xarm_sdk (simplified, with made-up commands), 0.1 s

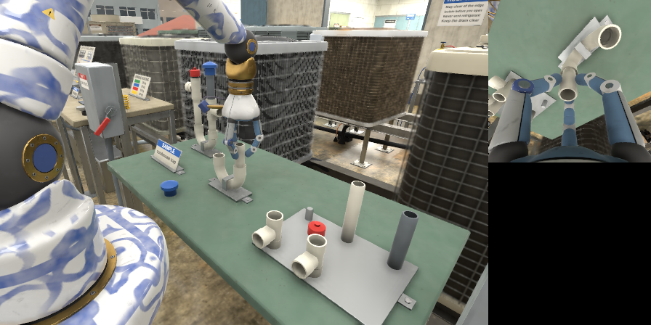R 526 58 137, -2 -1 -100, 100 8 -2, 24, tips 0 -22 146, 17 9 147, -17 8 147. Base. Camera 12 -348 413, 72 55 -43, 61 -79 1
arm.set_servo_cartesian([525.7, 58.4, 136.8, -178.7, 0.6, 94.8])
arm.set_gripper_position(143)
arm.move_thumb(0.0, -22.2, 146.1)
arm.move_index(16.7, 9.0, 146.7)
arm.move_middle(-16.5, 8.5, 146.8)
base.move(0.0, 0.0, 0.0)

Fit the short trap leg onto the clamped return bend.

arm.set_servo_cartesian([524.9, 58.9, 139.6, -178.7, 0.6, 94.8])
arm.set_gripper_position(162)
arm.move_thumb(0.0, -23.8, 146.1)
arm.move_index(18.7, 10.0, 146.7)
arm.move_middle(-18.5, 9.5, 146.8)
base.move(-0.1, -0.2, 0.0)
